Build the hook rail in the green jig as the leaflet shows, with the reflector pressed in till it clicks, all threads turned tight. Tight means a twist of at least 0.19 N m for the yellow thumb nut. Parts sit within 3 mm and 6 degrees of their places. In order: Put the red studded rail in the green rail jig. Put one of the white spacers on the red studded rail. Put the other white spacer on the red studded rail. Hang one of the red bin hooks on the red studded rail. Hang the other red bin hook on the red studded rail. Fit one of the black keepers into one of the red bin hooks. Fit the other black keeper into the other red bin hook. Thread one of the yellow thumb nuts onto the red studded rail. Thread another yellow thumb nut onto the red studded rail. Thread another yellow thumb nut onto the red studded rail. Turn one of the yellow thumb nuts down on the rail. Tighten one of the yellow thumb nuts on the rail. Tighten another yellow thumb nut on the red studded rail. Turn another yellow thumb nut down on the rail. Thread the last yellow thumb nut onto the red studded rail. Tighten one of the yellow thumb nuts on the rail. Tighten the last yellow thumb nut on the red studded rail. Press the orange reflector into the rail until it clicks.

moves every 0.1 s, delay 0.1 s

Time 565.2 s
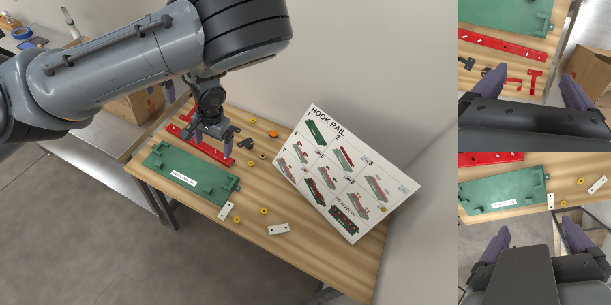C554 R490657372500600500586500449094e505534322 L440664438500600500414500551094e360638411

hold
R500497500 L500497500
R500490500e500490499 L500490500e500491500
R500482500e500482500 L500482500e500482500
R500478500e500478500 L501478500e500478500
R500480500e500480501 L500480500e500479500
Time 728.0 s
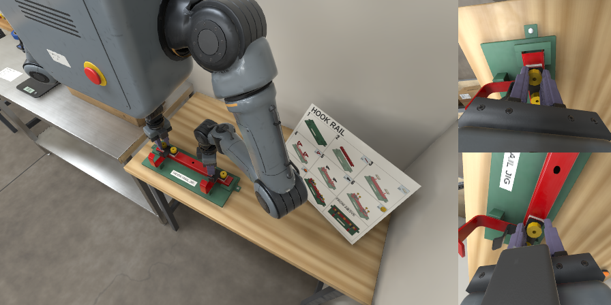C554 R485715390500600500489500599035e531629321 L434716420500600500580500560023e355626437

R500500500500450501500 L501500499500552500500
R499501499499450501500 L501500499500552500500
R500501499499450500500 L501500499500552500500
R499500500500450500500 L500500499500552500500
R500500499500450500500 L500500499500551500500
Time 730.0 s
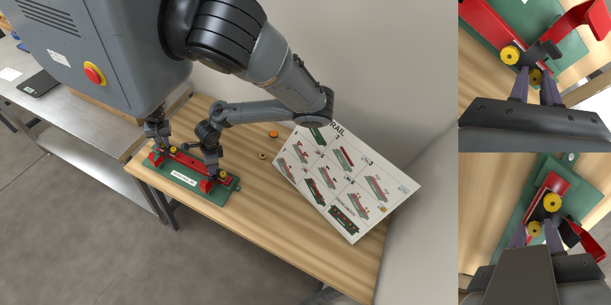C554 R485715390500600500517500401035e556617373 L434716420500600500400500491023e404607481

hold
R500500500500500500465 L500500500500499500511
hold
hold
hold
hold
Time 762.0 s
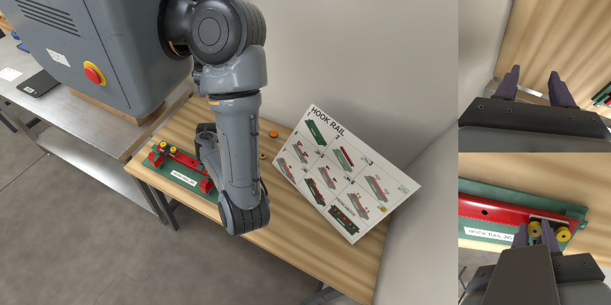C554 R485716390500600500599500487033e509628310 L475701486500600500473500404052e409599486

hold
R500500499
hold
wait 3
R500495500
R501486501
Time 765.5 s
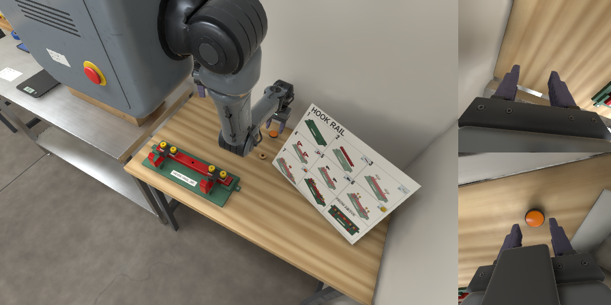C554 R553718442500600500586500449056e509638368 L475701486500600500473500404052e409599486

R500506500
R500512500
R500516500501501500500
R500517500
R500513500500500500500
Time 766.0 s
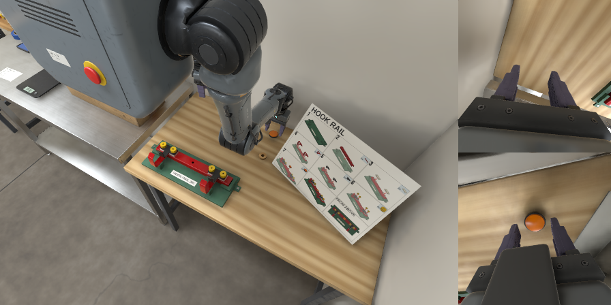C554 R554723442500600500586500449056e509638369 L475701486500600500473500404052e409599486

R500508500
hold
hold
hold
R500500500500500500460
R500500500500500500460
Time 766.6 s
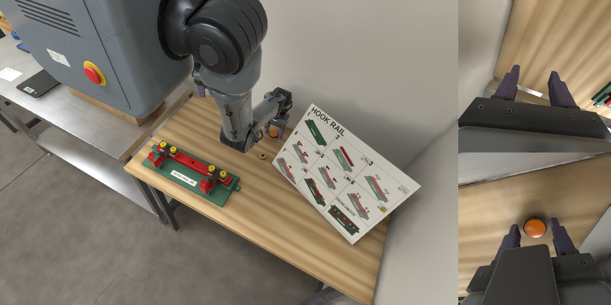C554 R553727442500600500586500449056e510638370 L475701486500600500473500404052e409599486

R500500500500500500460
hold
R500500500500500500460
R500500500500500500490
R500500500500500500490
R500500500500500500490
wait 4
R500499500
R499492500
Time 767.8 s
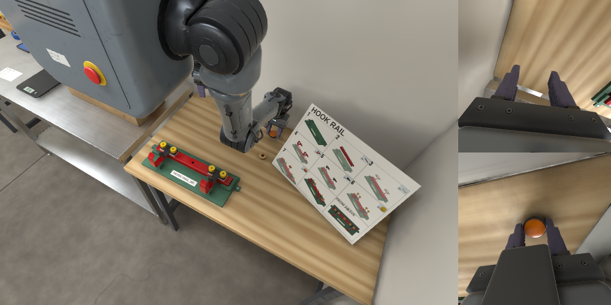C554 R553727442500600500586500449040e510638370 L475701486500600500473500404052e409599486

R496486498
R485484492
R471486486
R460488481
R456489479
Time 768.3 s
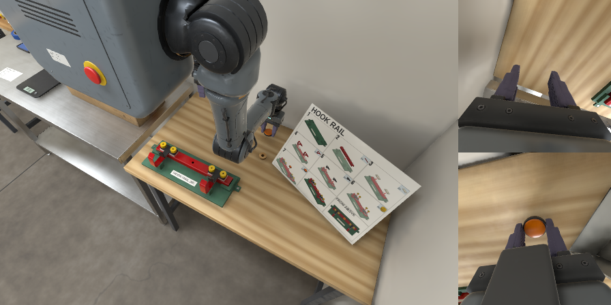C554 R544719438500600500586500449040e505639363 L475701486500600500473500404052e409599486

R455490478
R454491478
R454491478
R454491478
R455491478
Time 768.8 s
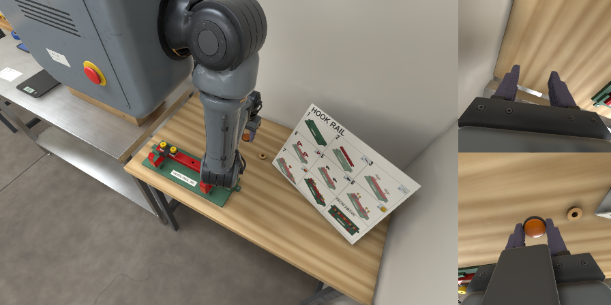C554 R519713426500600500586500449040e497639343 L475701486500600500473500404052e409599486

R454491478
R454491478
R455491479
R455491479
R455491479
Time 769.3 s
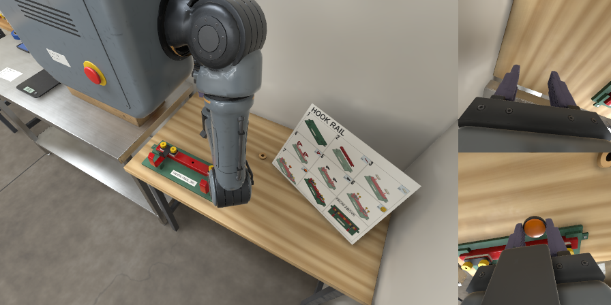C554 R493708415500600500586500449040e502637328 L475701486500600500473500404052e409599486

R455492479
R456493479
R460495481
R466499484
R477503489
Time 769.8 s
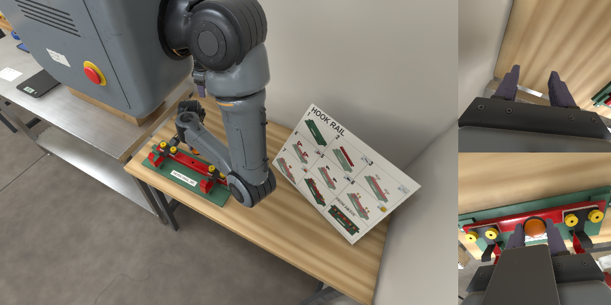C554 R469705404500600501586500449040e515636330 L475701486500600500473500404052e409599486

R488504494
R495503498
R499501500
hold
hold
R500510500
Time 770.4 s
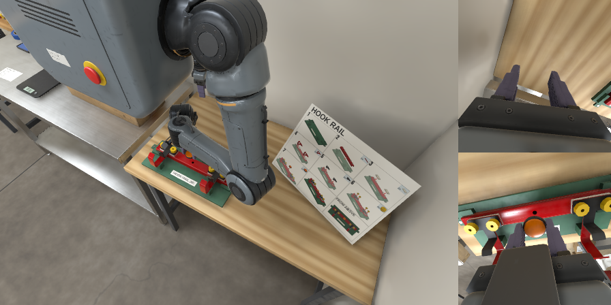C554 R464706401500600500586500449040e515636331 L475701486500600500473500404052e409599486

R501520500
R500523500
R501522500
R500517500500499500500
R500511499
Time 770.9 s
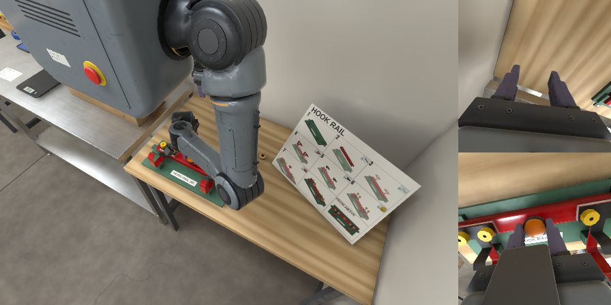C554 R465716401500600500586500449040e507636328 L475701486500600500473500404052e409599486

R501505501
R501502501
hold
R501500501
R501501501
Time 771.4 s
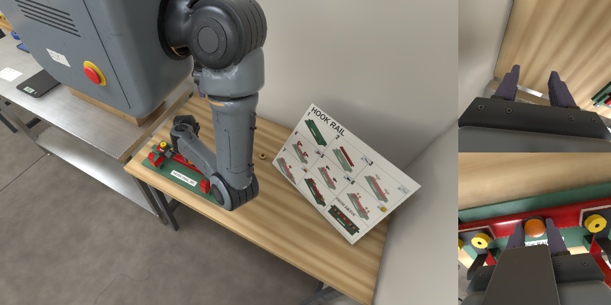C554 R465719402500600500586500450040e505636328 L475701486500600500473500404052e409599486

hold
R500501501
R500501500
hold
hold
R500503500
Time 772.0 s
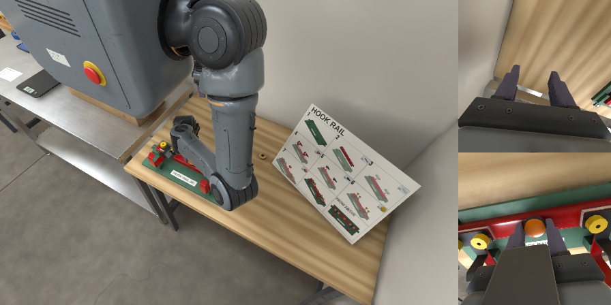C554 R465719402500600500586500450040e505636328 L475701486500600500473500404052e409599486

R500505500
R500504500
R500505500
R500507500
R500508500
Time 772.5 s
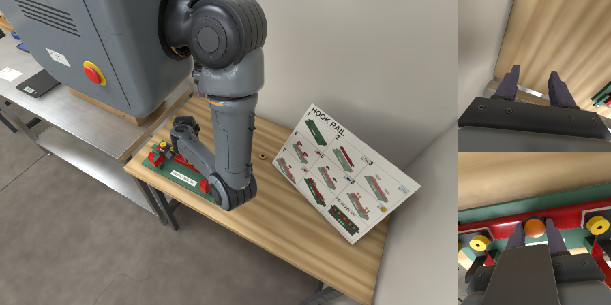C554 R465720402500600500586500449040e504636328 L475701486500600500473500404052e409599486

R501509500
R501510500
hold
R501509500
R501507500
R501504500
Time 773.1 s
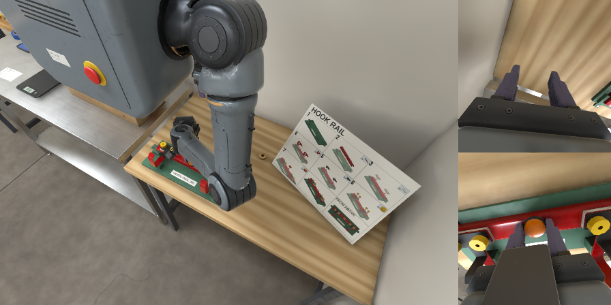C554 R465720401500600500586500449040e503636328 L475701486500600500473500404052e409599486

R501501500
R501499500
hold
hold
R501500500
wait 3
R500500500
hold
hold
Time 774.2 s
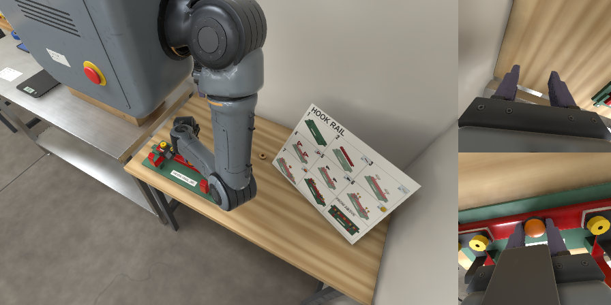C554 R465720401500600500586500449040e504636328 L475701486500600500473500404052e409599486

hold
R500500500500500500512
hold
hold
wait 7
R501498500
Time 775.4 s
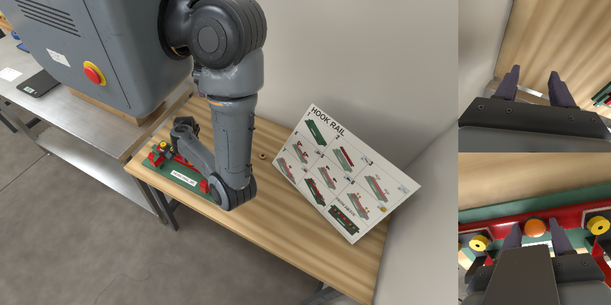C554 R465720401500600500586500449052e504636328 L475701486500600500473500404052e409599486

R501490500
R502480499
R507472496
R513467493
R516466491
